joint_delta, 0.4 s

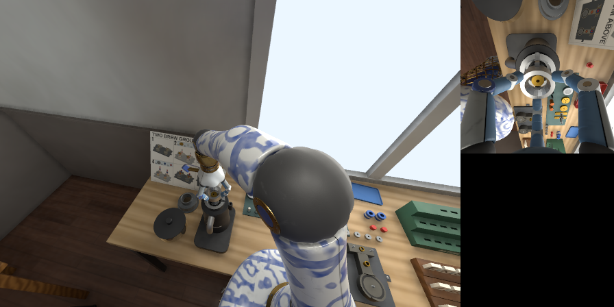R joints -65 19 -21 107 8 55 71, 343 314 281, 0 0 -100, 87 -50 0, 54, tips 0 -34 146, 31 17 146, -31 18 146. Torso joints 579. Base. Camera 19 170 845, 68 16 -71, 23 -97 0

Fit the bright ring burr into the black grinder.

R507520507519510462491485t500515495i479490492m521488491
